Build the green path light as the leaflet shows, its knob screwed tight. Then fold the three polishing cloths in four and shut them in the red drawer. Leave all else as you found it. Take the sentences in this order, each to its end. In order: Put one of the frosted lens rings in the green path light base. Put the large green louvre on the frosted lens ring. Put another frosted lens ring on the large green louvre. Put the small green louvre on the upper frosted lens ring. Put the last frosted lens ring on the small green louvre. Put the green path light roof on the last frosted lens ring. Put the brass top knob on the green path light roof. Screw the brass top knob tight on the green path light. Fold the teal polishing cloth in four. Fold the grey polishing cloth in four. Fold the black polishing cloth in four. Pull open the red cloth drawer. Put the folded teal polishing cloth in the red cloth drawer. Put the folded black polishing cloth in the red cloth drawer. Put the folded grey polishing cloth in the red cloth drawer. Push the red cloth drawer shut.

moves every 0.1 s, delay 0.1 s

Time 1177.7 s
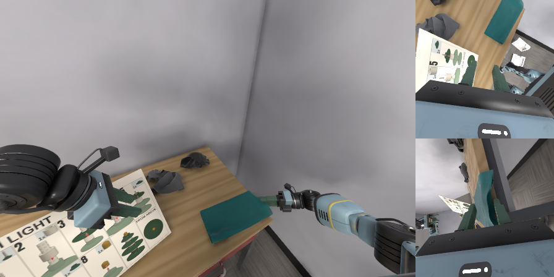C534 R563660343405528516530595511040e611596275 L451586298537588531564500423036e361528249 E494534

R502496501
R502496501500500500494
R501495500
R500495500
hold
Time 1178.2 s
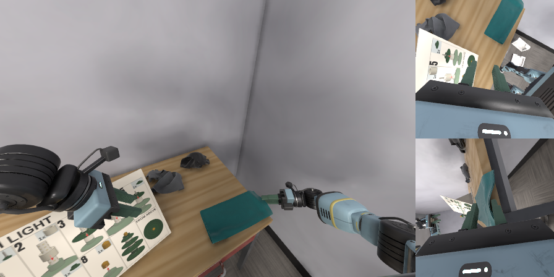C534 R564657344405528516530595511030e613594274 L451586298537588531564500423036e361528249 E494534

hold
hold
R499501499500500500497
R497502498500500500494
R496503497
R496503497501500500490
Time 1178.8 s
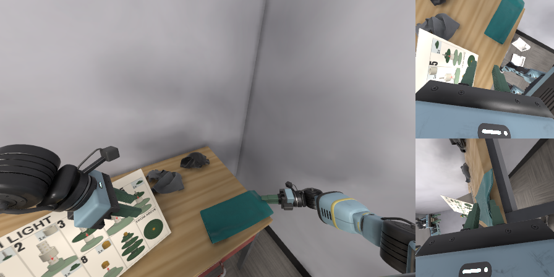C534 R563658343405528515530595511024e613595274 L451586298537588531564500423036e361528249 E494534

R498503499
R500504500
hold
hold
hold
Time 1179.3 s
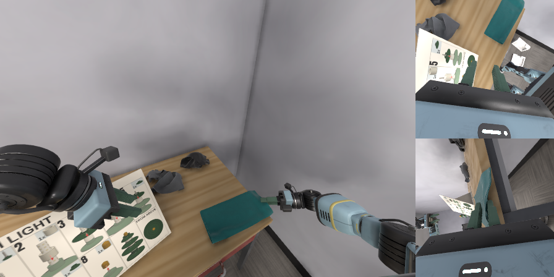C534 R562659343405528516530595512014e612596274 L451586298537588531564500423036e361528249 E494534

R501503500500500500486
R502505501
hold
hold
hold
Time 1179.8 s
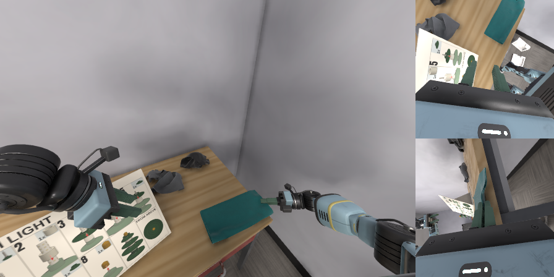C534 R563660343405528516530595512003e611597274 L451586298537588531564500423036e361528249 E494534

hold
hold
R498494499501500496500e514487497
R496487498503500492500
R495483498504500490500
R494484498503500490500
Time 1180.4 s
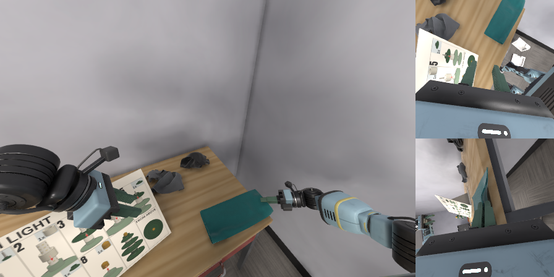C534 R561656342408536517539591515003e619589272 L451586297537588531564500423036e361528249 E494534

R495483498503501490500
R495484498504501490500
R493485497504500490500
R490487496504499490500
R490487496504499490500
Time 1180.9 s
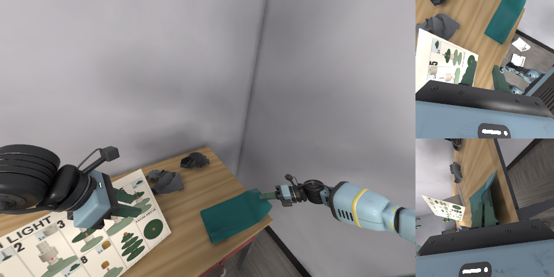C534 R557648341417552520555581521003e627578269 L451586297537588531564500423036e361528249 E494534

R490487496503500490500
R489487497503500490500
R489487496504500490500
R490487496504500490500
R490488496503500490500
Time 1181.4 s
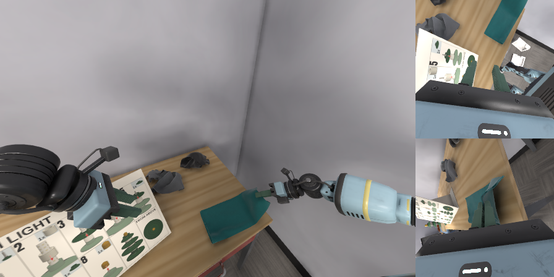C534 R551640339428565525570567526003e630568269 L451586297537588531564500423036e361528249 E494534

R486489495504500489500
R483490494505500488500e494472516
R483490493504500487500
R484490494504500487500
R484492494504500487500
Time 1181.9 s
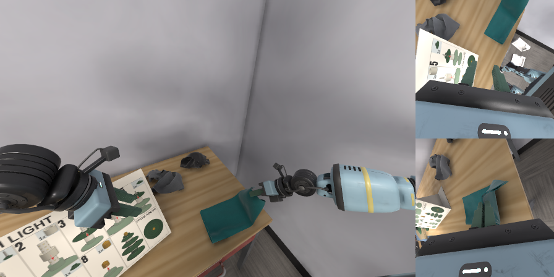C534 R543635335444577530582548531003e627555277 L451587298537588531564500423036e361528249 E494534

R484490494505500487500
R483492494505501487500
R483496494505501488500e485499517
R483498494504500489500e483499519
R482498494504500489500e481501520
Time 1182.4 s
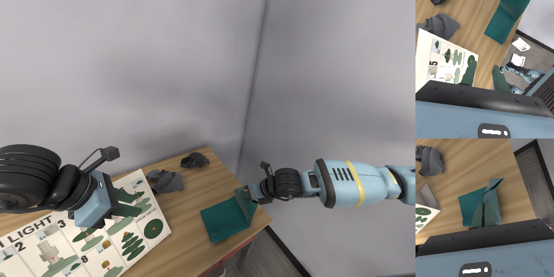C534 R534631332463585537591525534003e620554286 L451587298537588531564500423036e361528249 E494534

R482499493504500489500e478502521
R482498494505500489500e475500521
R483501493504500489500e472502521
R482505493504500490500e471504521
R482508493504500491500e469506520
